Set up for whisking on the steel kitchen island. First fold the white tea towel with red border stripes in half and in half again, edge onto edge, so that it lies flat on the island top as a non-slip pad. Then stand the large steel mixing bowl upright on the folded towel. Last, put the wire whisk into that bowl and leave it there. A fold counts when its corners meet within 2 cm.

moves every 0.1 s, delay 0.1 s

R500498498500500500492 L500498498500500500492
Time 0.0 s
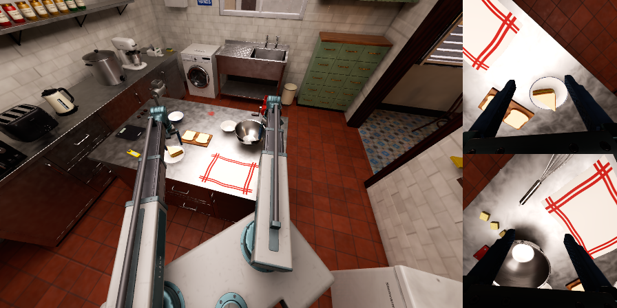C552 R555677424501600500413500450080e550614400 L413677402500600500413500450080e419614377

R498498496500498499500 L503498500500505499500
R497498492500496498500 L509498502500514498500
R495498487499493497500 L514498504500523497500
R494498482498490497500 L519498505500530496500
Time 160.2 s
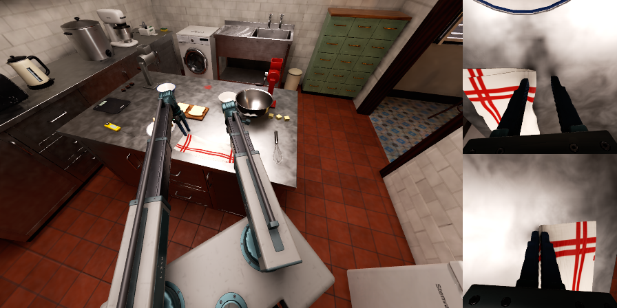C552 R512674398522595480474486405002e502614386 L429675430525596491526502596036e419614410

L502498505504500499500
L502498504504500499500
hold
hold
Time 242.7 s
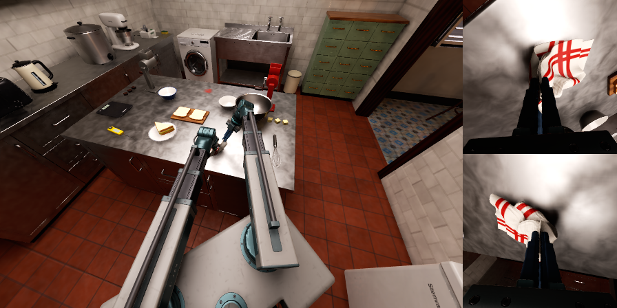C552 R492670407456590492575532442002e520614387 L477670391503589545426471561005e472614337

R506500494499500498500 L506499494
hold
hold
hold
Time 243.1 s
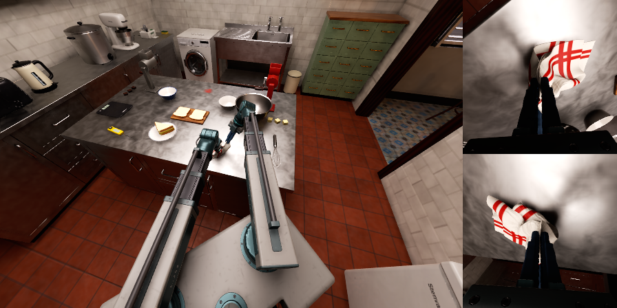C552 R494671405458590491576529442002e521614386 L480670389504590544426473561005e473614336

R500498498
hold
R500497499 L500497498
R500492499e500494501 L500493498e501494500
R500486499e500487501 L500486499e501487500
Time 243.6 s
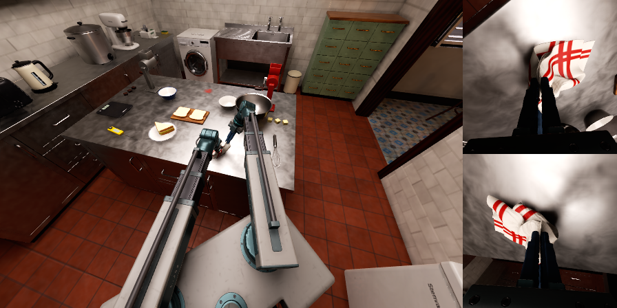C552 R494671405458590490576529442002e521614386 L480670389504590544426473561005e473614336

R500479499e500482501 L500479499e500482500
R499473499e501478501 L500474498e500478498
R499469498e503477501 L500469498e500477495
R500470498e503478501 L499470499e500478496
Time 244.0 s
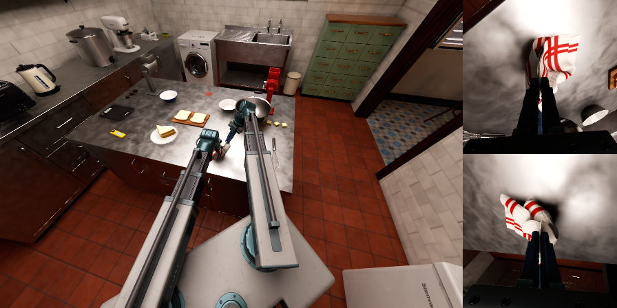C552 R494670405457590490576530442002e522614386 L480670389504589546425472561005e473614335

R500472499e501478501 L499472499e500478499
R500472499e500478501 L500472499e500478500
R500471499e501478501 L500472498e500478499
R500472498e500478500 L500473498e500478500
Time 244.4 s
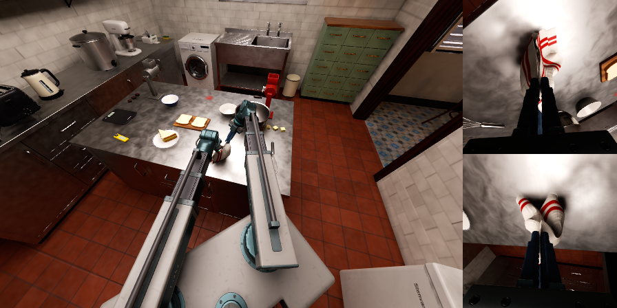C552 R494670405456589490575530442002e522614386 L480670389504589546425472560005e473614335

R500471498e500478501 L499472499e500478499
R500472499e500478501 L499472499e500478500
R500472499e500478501 L500472498e500478499
R499472499e500478501 L500473498e500478500
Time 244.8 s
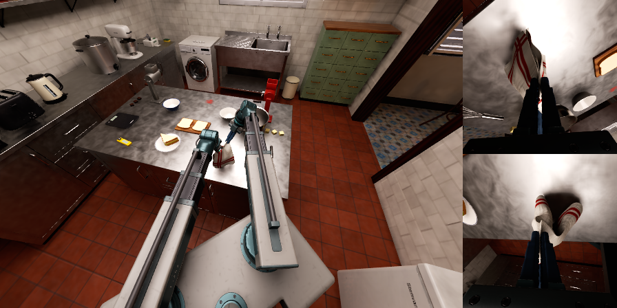C552 R494670405457590490575530442002e522614386 L480670389504589546425472560005e473614335

R499475498e498478500 L500476499e501478502
R500481498e497481500 L499482499e501481504
R500490499e498490500 L499490499e500490502
hold
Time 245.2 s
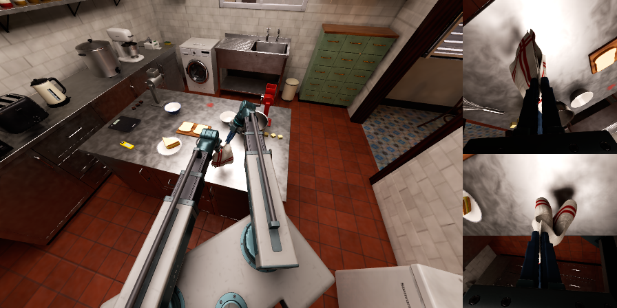C552 R494671405458590490576529442002e521614386 L480670389504590544426473561005e473614336

hold
L500499498
hold
hold
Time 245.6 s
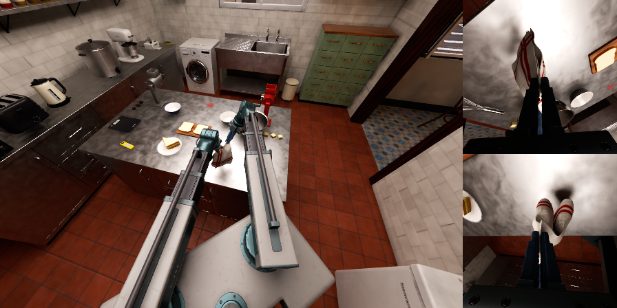C552 R494671405458590490576529442002e521614386 L480670389504589544426473561005e473614336

hold
R496499497499506499500 L493500500498506499500
R492500495498513497500 L485501502497513499500
R488501493496519496500 L478502504496518498500
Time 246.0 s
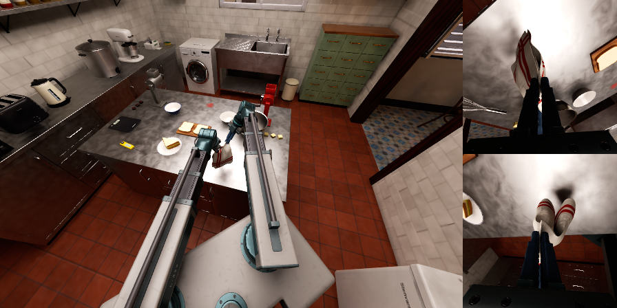C552 R492671404459591493571527435002e519614384 L477671390508590542431475568005e468614338

R486501492495523496500 L475502506495522498500
R484501492495524496500 L474502507494524498500
R483501491495524497500 L475502508493525499500
R483500491494525497500 L476502508493525499500
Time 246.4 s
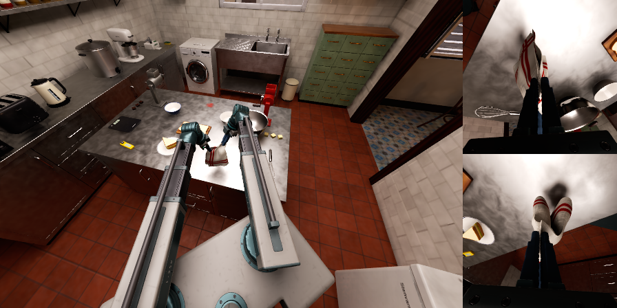C552 R486672401463593500545518413002e512614377 L466672393523593528458483589005e452614350

R483500491493525498500 L477502509493525500500
R481500491493525499500 L478501509494525501500
R480500490493525499500 L479501509494525501500
R480499490494525499500 L479501508494524502500
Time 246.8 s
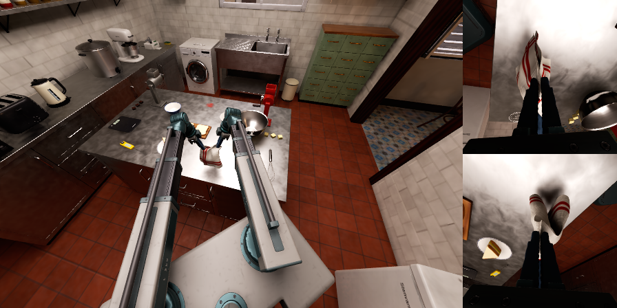C552 R478673398466594504510507401002e504614371 L457674397530595509494493600005e440614367

R480499490494523500500 L481500508494523503500
R484498493495518501500 L486500506496519502500
R489498495496512501500 L491499504497513502500
R495498496498506501500 L495499501499506501500
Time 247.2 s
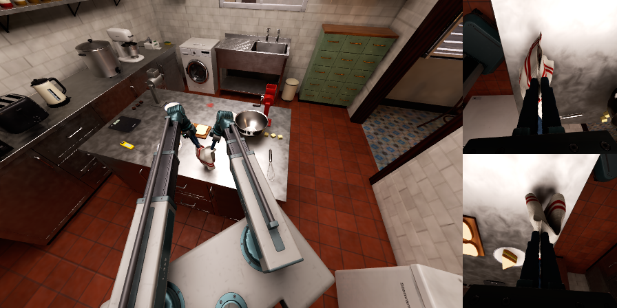C552 R471673395467594506482500402002e498614367 L450674401528596494521500598005e436614379

R499498498
hold
R500499499500500500500
hold
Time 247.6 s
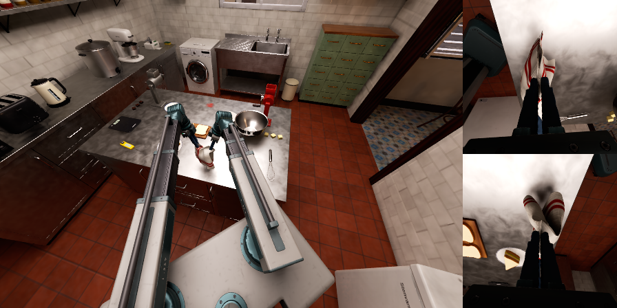C552 R471673395467594506481499402002e498614367 L450674401527596494523500597005e436614380

hold
hold
hold
hold
